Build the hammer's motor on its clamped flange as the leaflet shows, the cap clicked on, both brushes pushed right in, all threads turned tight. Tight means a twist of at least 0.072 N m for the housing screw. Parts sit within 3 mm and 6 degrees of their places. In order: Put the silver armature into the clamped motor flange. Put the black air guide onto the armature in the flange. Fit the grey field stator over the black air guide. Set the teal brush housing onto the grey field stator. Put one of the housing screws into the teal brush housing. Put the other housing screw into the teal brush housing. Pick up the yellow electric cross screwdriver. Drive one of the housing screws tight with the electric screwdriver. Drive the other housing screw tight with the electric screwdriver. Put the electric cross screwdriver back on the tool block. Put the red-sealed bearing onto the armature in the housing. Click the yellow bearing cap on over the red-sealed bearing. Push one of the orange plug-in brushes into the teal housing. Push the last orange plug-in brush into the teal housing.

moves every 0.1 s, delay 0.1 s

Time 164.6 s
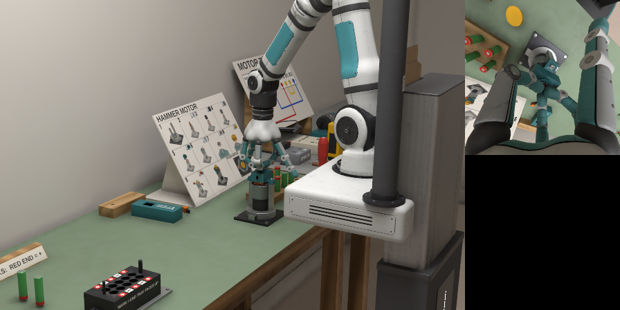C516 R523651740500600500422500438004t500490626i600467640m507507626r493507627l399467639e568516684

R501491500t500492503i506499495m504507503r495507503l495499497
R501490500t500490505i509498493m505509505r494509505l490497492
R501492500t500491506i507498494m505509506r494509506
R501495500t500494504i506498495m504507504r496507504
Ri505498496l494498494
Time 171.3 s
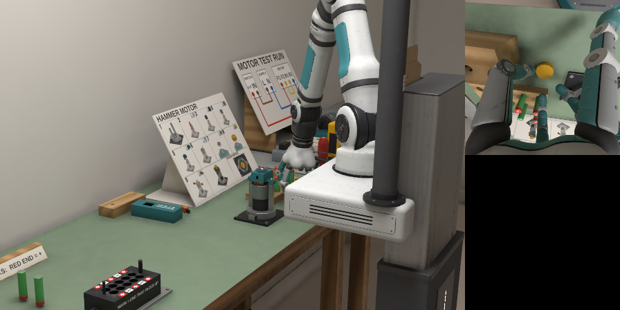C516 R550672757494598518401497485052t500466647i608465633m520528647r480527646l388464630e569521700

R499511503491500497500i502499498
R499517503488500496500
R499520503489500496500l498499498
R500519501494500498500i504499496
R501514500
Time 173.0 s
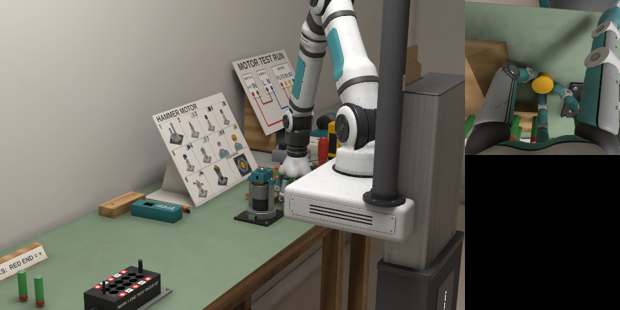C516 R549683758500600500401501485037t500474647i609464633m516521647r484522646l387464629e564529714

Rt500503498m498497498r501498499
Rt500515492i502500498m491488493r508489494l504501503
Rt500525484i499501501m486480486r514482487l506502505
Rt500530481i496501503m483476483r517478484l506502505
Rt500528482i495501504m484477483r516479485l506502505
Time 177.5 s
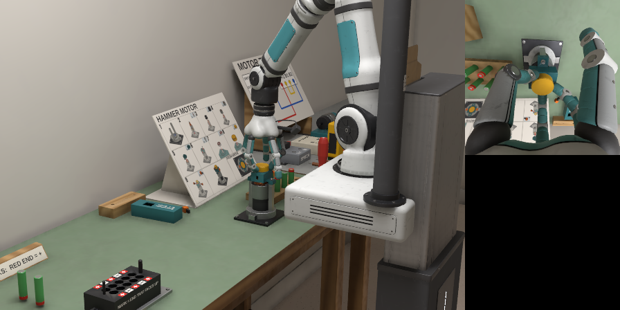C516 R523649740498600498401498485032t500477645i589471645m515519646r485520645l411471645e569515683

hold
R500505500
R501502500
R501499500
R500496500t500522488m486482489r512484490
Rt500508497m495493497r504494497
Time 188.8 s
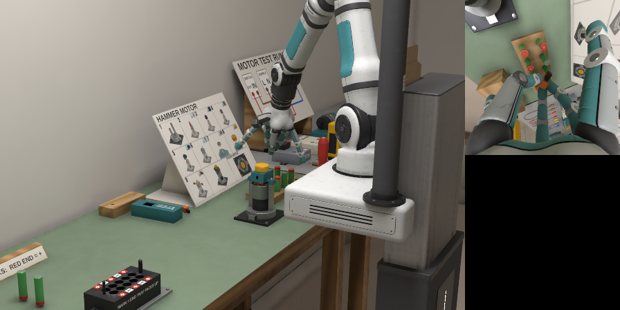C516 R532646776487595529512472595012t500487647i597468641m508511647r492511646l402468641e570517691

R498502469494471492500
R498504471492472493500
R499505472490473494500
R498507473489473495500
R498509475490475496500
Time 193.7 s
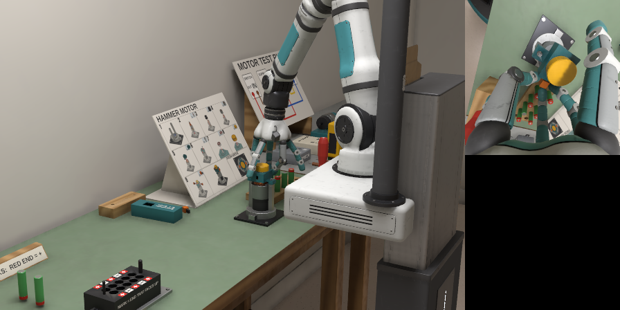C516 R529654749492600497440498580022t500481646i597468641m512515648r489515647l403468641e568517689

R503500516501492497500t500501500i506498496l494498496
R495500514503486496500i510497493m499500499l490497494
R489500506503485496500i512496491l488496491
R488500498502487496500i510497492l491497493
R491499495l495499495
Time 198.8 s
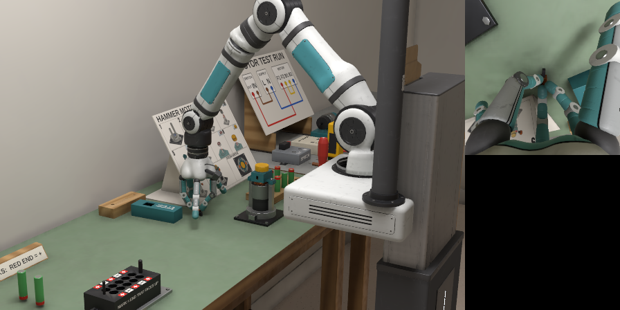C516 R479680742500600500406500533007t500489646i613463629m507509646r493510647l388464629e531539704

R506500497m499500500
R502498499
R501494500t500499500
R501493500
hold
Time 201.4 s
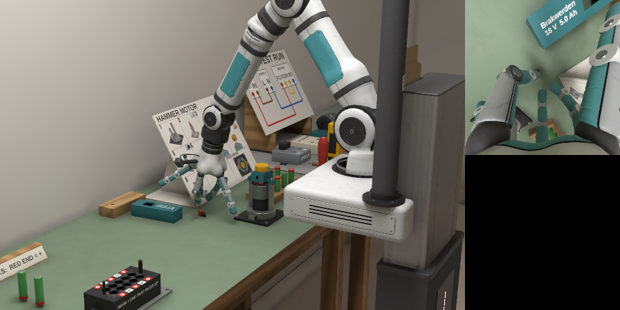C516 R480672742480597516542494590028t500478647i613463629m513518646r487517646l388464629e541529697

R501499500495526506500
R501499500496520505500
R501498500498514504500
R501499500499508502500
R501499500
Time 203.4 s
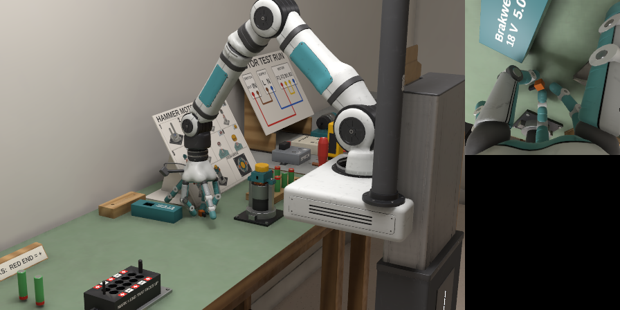C516 R479683742503600494578501562027t500479647i613463629m513517646r487517646l388464629e529542707

Rt500505500m497496500r503496500
Rt500505500m497496500r503496500
Rt500505500m497496500r503496500
Rt500505500m497496500r503496500
Rt500500499m497496500r500500499
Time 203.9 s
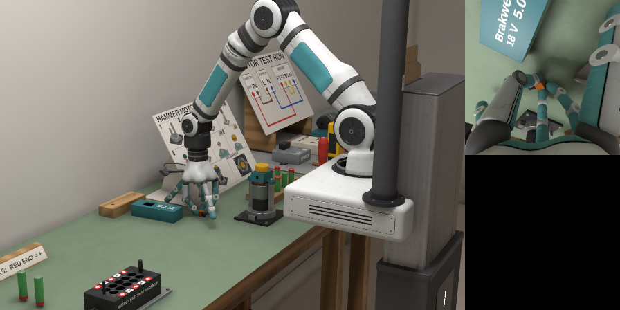C516 R479683742503600494578501562013t500486647i613463629m508512647r491512647l388464629e529542707

Rm497496500r500500499
Rt500499499m497495500
Rt500504498i499500501m499498498r503496498l500500501
Rt500506498i497501503l504501504
Ri495502504m499500498l506502505
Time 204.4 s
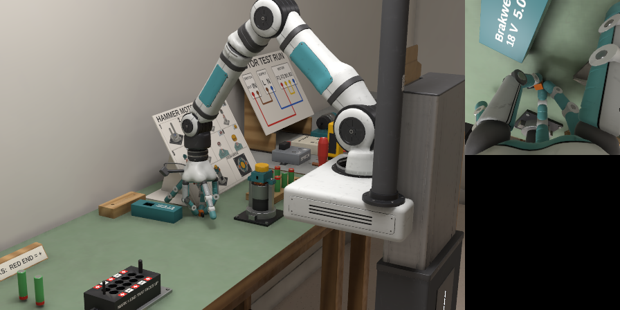C516 R479683742503600494578501562009t500486646i613463629m506507647r491512647l387463629e529542707

Rt500504499i495502504r503496498l505502504
Ri496501503r503495498
Ri494502505l499500499
Ri495502504
R502498500
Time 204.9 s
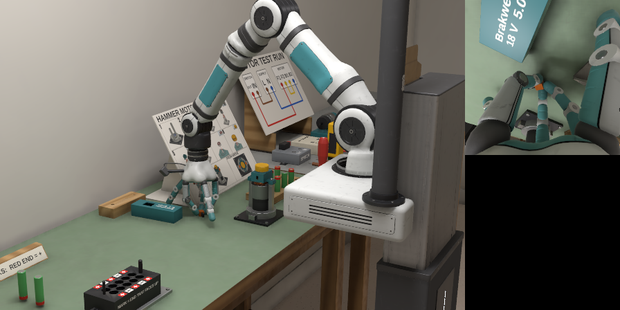C516 R479683742503600494578501562009t500487647i606466635m506507646r492512647l397467637e529542707

R503488499501497501500
R505476498501493501500
R508464496502488502500
R511455495503483503500
R513449495503480504500
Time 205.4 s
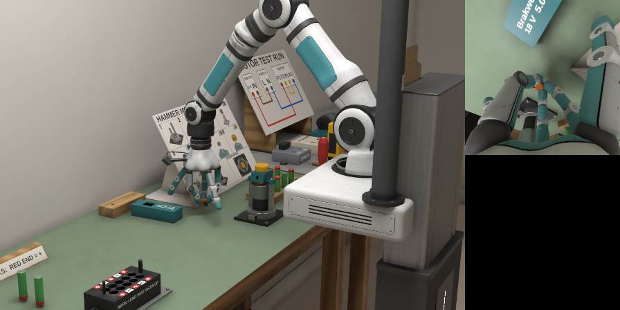C516 R481671741501600497569501572009t500487647i602467638m506507646r492512647l397467637e534535703

R514447494504478503500t500504498i499500501m499500500r504494497l497499498
R515449494504475503500t500505498i498501501l498499498
R516453493504471502500t500505497i497501502r504494496l498499499
R518464492503470501500i497501502
R518476492503469500500i498501502l502501501
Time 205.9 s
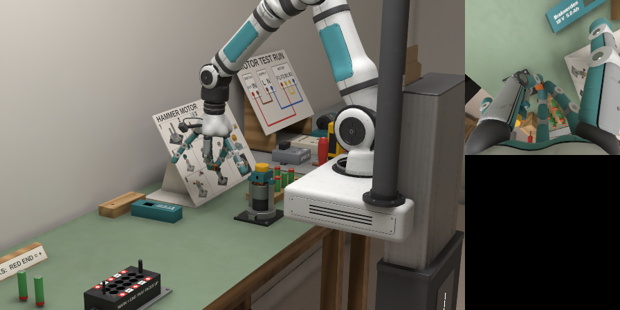C516 R489645738495600504529498596008t500488647i600468639m506508646r492512647l394466636e553520688

R518488493502469499500i498500501l502500501
R518495493502469498500
R518498492501468498500
R519499492501468498500
R519500492502469498500
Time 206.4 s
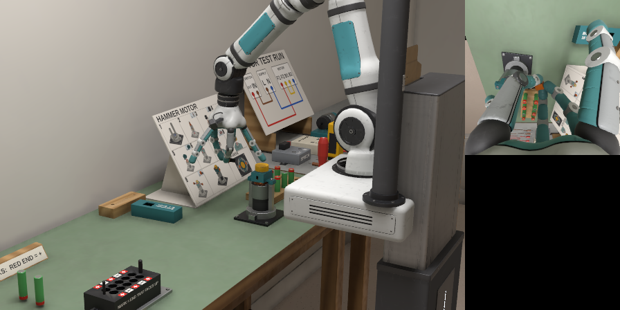C516 R498640734495600504471495595008t500488646i598468640m506508646r492513647l400467640e564516681

R518501493502469498500
R518503493502469498500
R518505492502469497500
R518508492502468496500
R518511492502468496500
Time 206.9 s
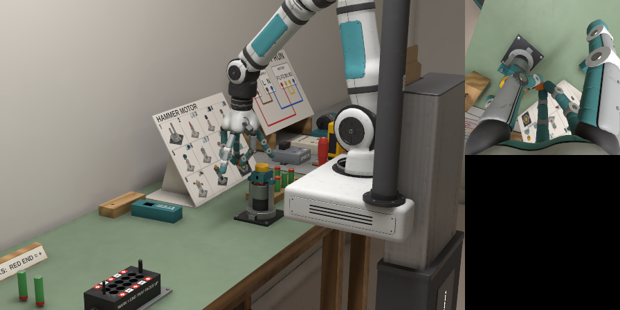C516 R508642730496600506423494563008t500488646i598468640m506508646r492513647l401467640e569515676

R517515493502470496500
R516518493503473495500
R512520495502479496500
R508520497501487498500
R504512499501494499500
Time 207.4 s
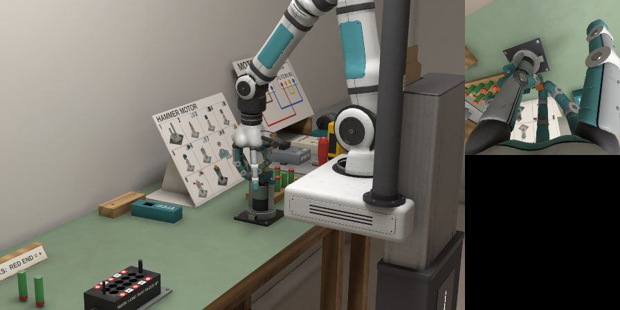C516 R515652726500600508402499520008t500488646i598468640m506508646r492513647l401467640e569515676

Rt501504498
R501499500500500500500i501500499r503494497l494499496
Ri502500499
Rt501503498i503499498l494499495
Rl496499497
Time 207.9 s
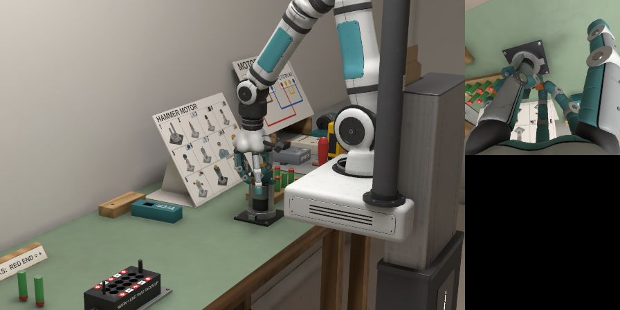C516 R516654726501600509401499516009t500488646i599468640m506508646r492513647l397467637e567515678

hold
R501500501501501502500
R502500501501502504500
R503499502
R504499504500501502500
R503499505
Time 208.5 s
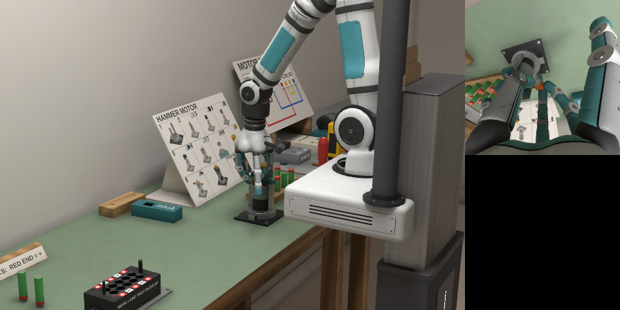C516 R516654727497599510402496518009t500487646i601467638m506507646r492512647l394466635e569515677

R504499505
R504500504
R504500504
R503499504
R502499503
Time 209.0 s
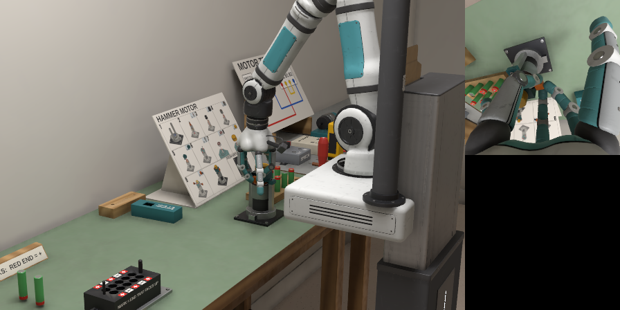C516 R518654729497599510402495519009t500487646i601467638m506507646r492512647l394466635e569515678

hold
hold
hold
hold
Rt500503499r502496498
Rt500501500m499500500r501499500
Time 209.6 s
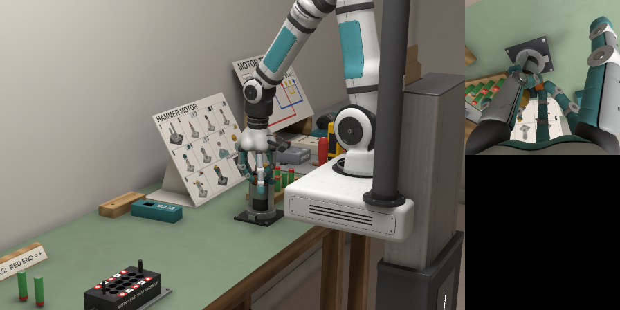C516 R518654730497599510402495519009t500487646i601467638m506507646r492512647l394466635e569515678

Rt500499500m500501500r500501500
Rm501501500r500501500
Rt500499500m501501500r499501500
Rt500499500m501502500
Rt500496500m502503500r498502500
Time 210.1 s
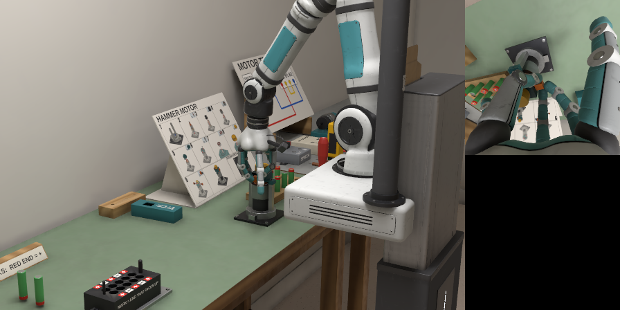C516 R518654730497599510402495519012t500486647i601467638m507508646r491514648l394466635e569515678

Rm502503500r498503499
Ri506498496m504505500r498501499l497499497
Ri509497494l495498496
R500500499i509497493
R496500493i506498494m501502501l494498494
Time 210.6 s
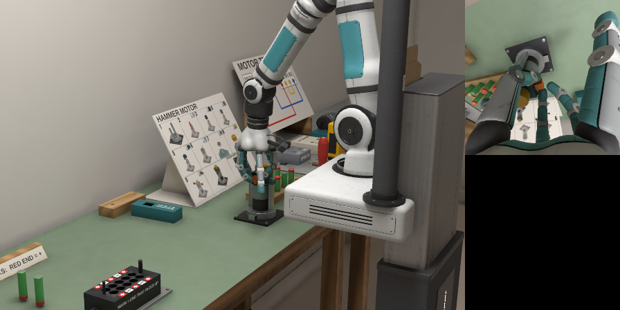C516 R518654730497599510402495519020t500482647i607465634m510513646r489515647l393465634e569515678

R491500489498503500500i504499496l496499497
R488499498494511499500l496499496
R488500510491518498500
R494500514493514498500i501500499
R500500510497506500500
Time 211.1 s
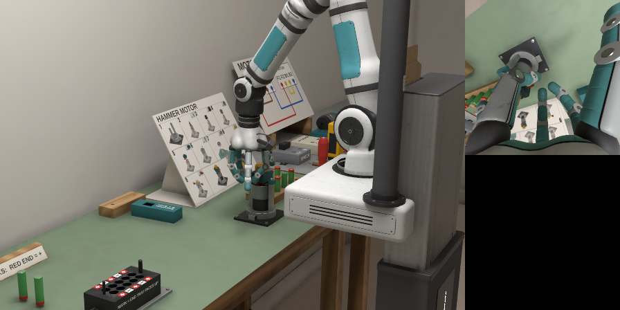C516 R513654730500600502407499536021t500482647i612464630m511515647r489515647l388464630e565516681

R503499505
R502499501500500500500
R500499498t500499501
R499499496t500498501
R499499496t500499500
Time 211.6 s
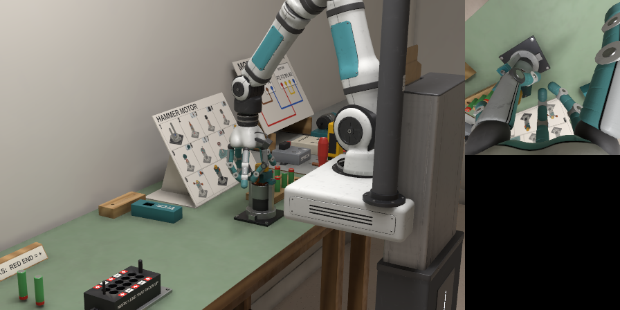C516 R512654731500600500408500539021t500482647i612464629m511515647r489515647l388464629e563517683

hold
hold
R501498500
R501489500
R501477500
R501463500
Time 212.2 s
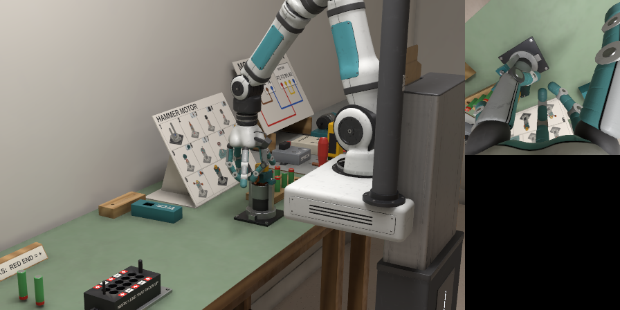C516 R512652730500600500408500539021t500481647i612464629m511515647r489515647l388464629e564516682

R502455500502500503500t500498500m501502500r499501500
R502458500509500510500t500495500m503504500r497504500
R503467498515500516500t500492500m505507500r495507500
R503476498514500515500t500490500m507509500r494509500
R502483499511500511500t500489500m507510500r493510500
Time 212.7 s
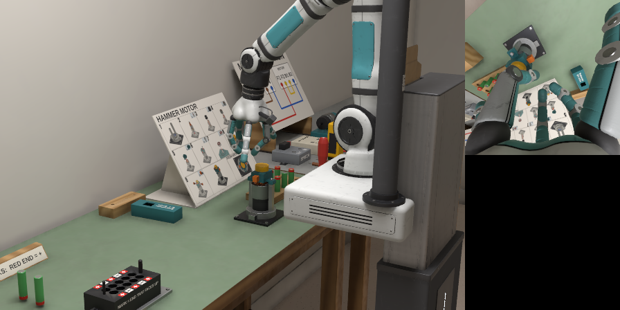C516 R512632730487598512409483537029t500477647i612464629m513518647r487518647l388464629e582513665

R501492501506500506500t500488500m507510500r493510500
Rm505507500
R500500501
hold
Rm501501500
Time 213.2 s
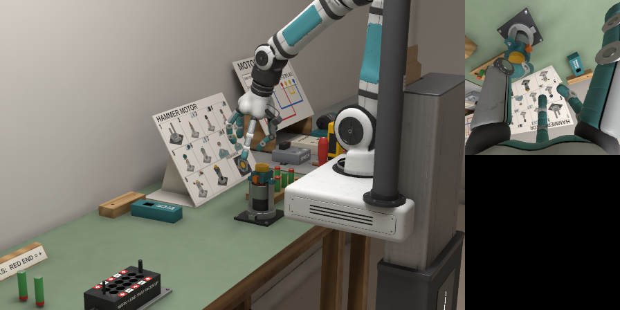C516 R512628730476595522411470535058t500462647i612464629m521530647r478530647l388464629e590514658

hold
hold
hold
hold
hold
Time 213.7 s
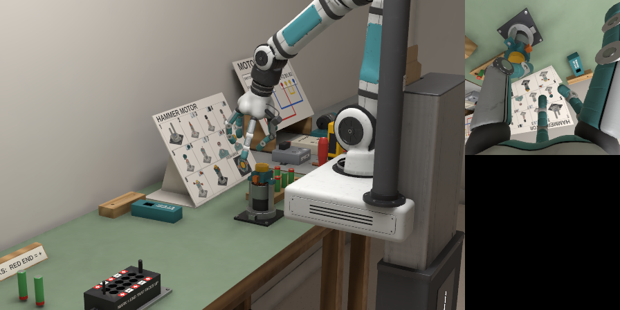C516 R512628730477595522411470535060t500462647i612464629m522531647r478531647l388464629e590514658

hold
hold
hold
hold
hold
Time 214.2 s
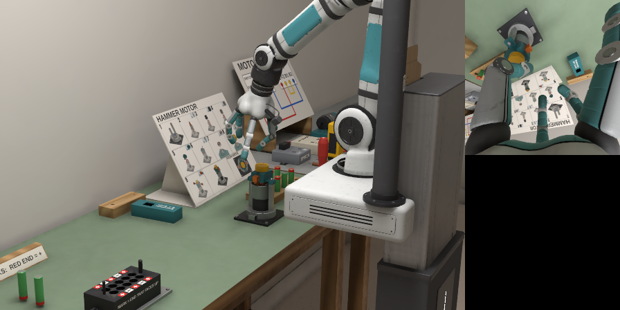C516 R512628730477595522411470535060t500462647i612464629m522531647r478531647l388464629e590514658

done
